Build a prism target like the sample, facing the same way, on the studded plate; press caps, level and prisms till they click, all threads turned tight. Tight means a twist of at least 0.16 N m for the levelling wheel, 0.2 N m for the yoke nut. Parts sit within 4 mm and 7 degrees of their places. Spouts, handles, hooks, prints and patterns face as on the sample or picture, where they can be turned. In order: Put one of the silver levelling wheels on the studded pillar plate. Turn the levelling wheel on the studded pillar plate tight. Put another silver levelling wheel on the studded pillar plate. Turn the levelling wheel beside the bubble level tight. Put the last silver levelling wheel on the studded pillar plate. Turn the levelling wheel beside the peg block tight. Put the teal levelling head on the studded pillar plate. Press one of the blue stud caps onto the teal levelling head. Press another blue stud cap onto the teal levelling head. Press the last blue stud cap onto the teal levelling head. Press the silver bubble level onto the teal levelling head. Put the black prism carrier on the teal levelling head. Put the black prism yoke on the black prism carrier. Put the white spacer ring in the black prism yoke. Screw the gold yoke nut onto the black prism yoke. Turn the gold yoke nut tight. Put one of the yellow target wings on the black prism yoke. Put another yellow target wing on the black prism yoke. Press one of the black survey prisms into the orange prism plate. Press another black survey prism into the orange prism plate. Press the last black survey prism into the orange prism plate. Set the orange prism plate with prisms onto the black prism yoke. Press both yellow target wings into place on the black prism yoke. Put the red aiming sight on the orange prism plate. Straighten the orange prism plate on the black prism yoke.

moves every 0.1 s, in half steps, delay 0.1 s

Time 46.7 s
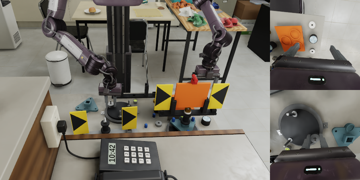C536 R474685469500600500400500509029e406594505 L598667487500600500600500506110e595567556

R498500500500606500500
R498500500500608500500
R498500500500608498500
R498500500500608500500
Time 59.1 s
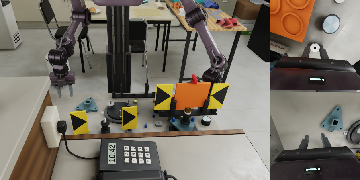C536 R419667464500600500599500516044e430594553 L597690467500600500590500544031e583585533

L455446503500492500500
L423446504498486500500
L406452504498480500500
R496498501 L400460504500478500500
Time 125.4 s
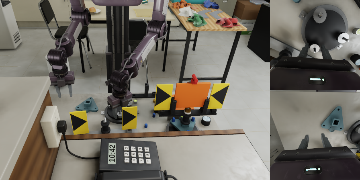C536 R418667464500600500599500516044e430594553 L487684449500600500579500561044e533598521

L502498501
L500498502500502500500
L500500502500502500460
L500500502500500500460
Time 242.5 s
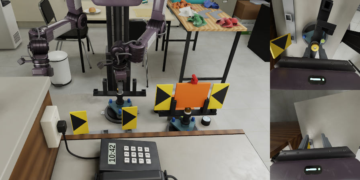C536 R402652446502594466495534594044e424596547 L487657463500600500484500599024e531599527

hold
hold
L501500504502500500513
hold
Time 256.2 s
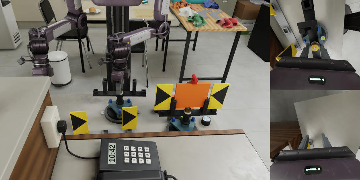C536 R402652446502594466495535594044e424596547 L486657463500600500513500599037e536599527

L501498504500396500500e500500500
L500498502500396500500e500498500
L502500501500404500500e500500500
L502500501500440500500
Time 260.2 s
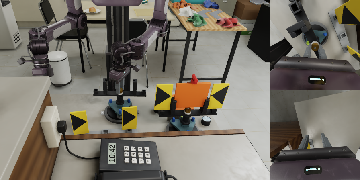C536 R402652446502594466495534594044e425596547 L486657463499600500444499417023e536599533

L502500501501606498500e488498484
L502500501500604498500
L503500503500606500500e501500496
L504500501500606500500e499500502
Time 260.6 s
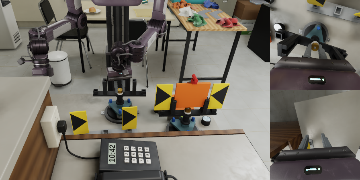C536 R402652446502594466495535594044e424596547 L486657463500600500401500484023e534599528

L502500501500606500500e498500500
L503500503500600500500e498500500
L501500504500564500500
L500500502500524500500
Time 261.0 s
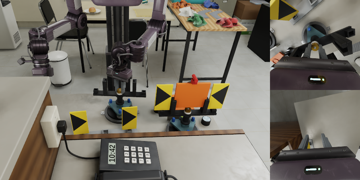C536 R402652446502594466495534594044e424596547 L487657463500600500414500550025e534599529

hold
hold
L500500502500502500512
hold
hold
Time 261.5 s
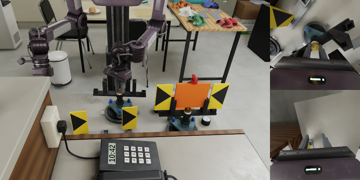C536 R402652446502594466495535594044e424596547 L487657463500600500424500565025e533599528

hold
hold
hold
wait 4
Le496498491
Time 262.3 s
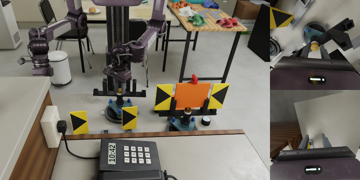C536 R402652446502594466495535594044e424596547 L487658463500600500425500566037e533599528

L500488500
L501466498499500502500
L504454493491500504500e478498530
L511458477478500510500
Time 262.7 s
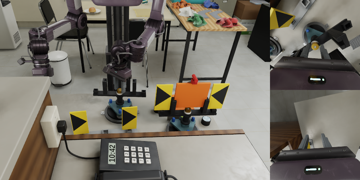C536 R402652446502594466495534594044e424596547 L487654462499600500425500566037e528599530

L517466461468500514500
L522470454467502516500
L528478438470518511500
L532486420474536504500
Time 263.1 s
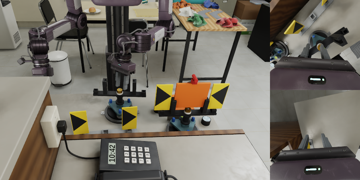C536 R402652446502594466495535594044e424596547 L489646455491597478425507566037e549598525

L527494424492542492500
L521500441512544481500
L498496457516540482500e451474399
L491496473512528489500e513432377
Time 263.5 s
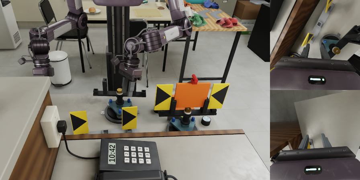C536 R402652446502594466495534594044e424596547 L496645439488596476449514585037e558592507

L515504486512514489500e542416393
L529508493512508491500e519440434
L517504492511510493500e496466460
L506502492509512496500e486476466
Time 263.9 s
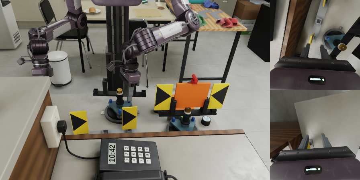C536 R402652446502594466495534594044e424596548 L497645434494599487463510592037e562578486

L502502489509512496500e486474466
L502502489509512494500e485470464
L505506486509516494500e483468465
L510516481509520494500e480468468
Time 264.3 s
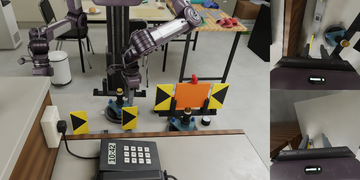C536 R402652446502594466495535594044e424596547 L498646432496600494471505596037e559572478

L510518483507520496500e479476474
L506510492e488488486
hold
hold
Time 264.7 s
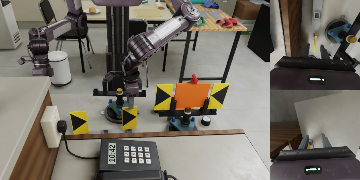C536 R402652446502594466495534594044e425596547 L499650428500600500485500599037e556567473

hold
L500498502
hold
L498500500
hold
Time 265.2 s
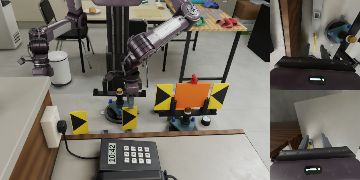C536 R402652446502594466495534594044e425596547 L499649428500600500484500599037e556567473

hold
hold
L500518502500500500493e493496496
L499540502e486496495
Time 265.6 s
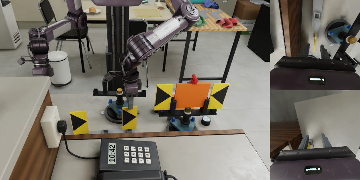C536 R402652446502594466495535594044e425596547 L499650428500600500484500599037e555567473

L500552502e483504498
L500556502
L501546504
L503530503
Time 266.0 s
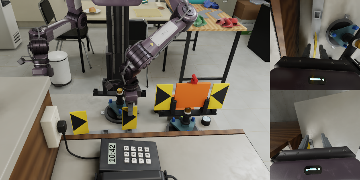C536 R402652446502594466495534594044e424596548 L499661428500600500484500599030e552568473

L503514503
hold
hold
R500498502500500500460 L500498502500500500470
R500498502500500500460
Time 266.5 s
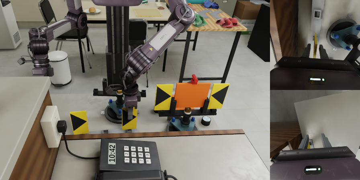C536 R402652446502594466495535594044e424596548 L499665428500600500484500599030e551569474

R502498501500500500460
R502498501500500500463
hold
hold
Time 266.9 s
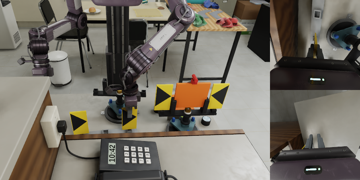C536 R402652446502594466495534594008e425596547 L499665428500600500484500599006e551569474

R503498503 L502494501
R516488508502500500500 L502480501500498500500
R536478514504502501500 L501464504500492500500
R567478521511502502500 L504452507500478500500
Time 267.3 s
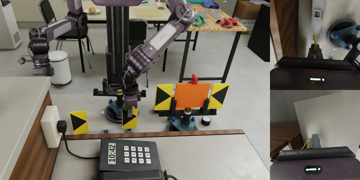C536 R403651447503594467495534594000e426596547 L499663428500600500484500599005e552569473

R592486531516502500500 L511446510500460500500
R605488534518504500500 L514442515500444500500e526486498
R606490536521504501500 L515442521500436500500e533470490
R605490534521504501500 L514444523500432500500e536460485
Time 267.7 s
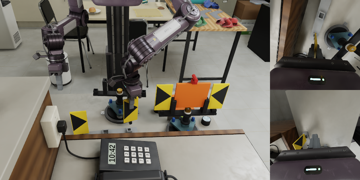C536 R422647452501597477497523597000e426594552 L500652430500600500456500590005e557567474

R603494535520504499500 L516450525502432500500e531458484
R603498533520504499500 L516452525502432500500e530456487
R598502532518504500500 L516454525500430500500e528452487
R574512525513502501500 L514456525500430500500e526450488
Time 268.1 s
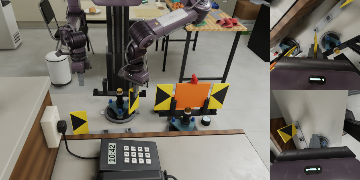C536 R445646460500600493500507600000e424595550 L504640434500600500417500556005e565558471

R547518517508500500500 L515458527500432500500e524452490
R521514509 L513458528500432500500e522448490
L513460528502432500500e518446491
L513460528502430500500e519442493
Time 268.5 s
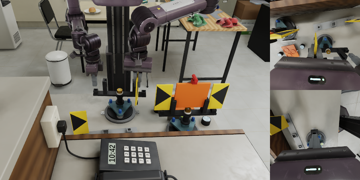C536 R457649464499600500501500600000e424597546 L507632439500600500401500513005e572546469

R500498502 L513460528500430500500e517440496
R500498502 L515462529500432500500e518440500
L516462531500432500500e517438502
L515462536500430500500e513440503
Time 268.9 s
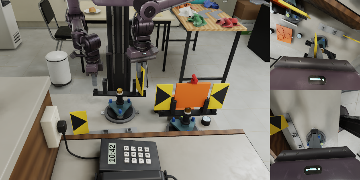C536 R457649464500600500501500600000e424596546 L510623446500600500411500455005e577533469

Re503500497 L515464537500430500500e512440507
L516468541502432500500e515440511
L517474545502432500500e511448512
L515496546500432500500e515480513
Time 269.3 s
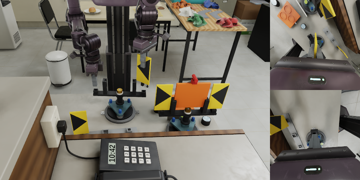C536 R457649464500600500501500600000e424597546 L514615454500600500446500416005e580519471

L512522542500434500500e514514509
L509546529502448500500e502534500
L503556512500464500500
L499546502500482500500
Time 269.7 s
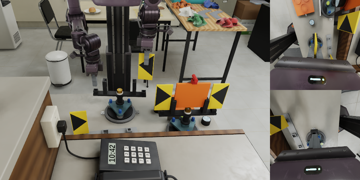C536 R457649464500600500501500600000e424597546 L517619462500600500490500400005e583520472

L499528502
L499512502
hold
hold
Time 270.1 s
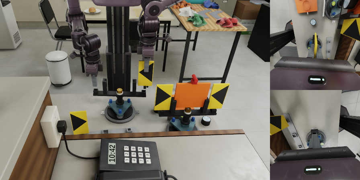C536 R457649464500600500501500600000e424597546 L517627462500600500498500400005e582525472

hold
R500508500500502500500 L502498500499500502500
R501518498 L501500498497500505500
R501524498 L500504500499500504500
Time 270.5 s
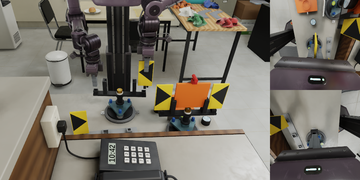C536 R457650464500600500502500600000e424597546 L517627462499600500498500400005e583525472

R500524500 L501508504
R499516502 L500512502
R499506502 L499510502
L499506502
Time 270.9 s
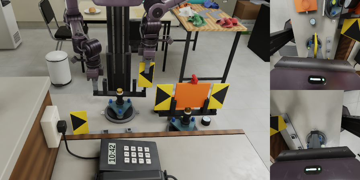C536 R457655463500600500502500600000e421597544 L518629462497600500498500400005e584526473

R500500502
L499498502
hold
hold
hold
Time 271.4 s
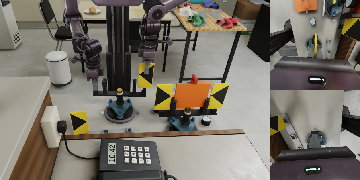C536 R457655463500600500502500600000e421597544 L518629462497600500498500400005e584526473

L499502502
R499502502 L499508502
R499504502 L499510502
R499506502 L498510500
R499508502 L498512500
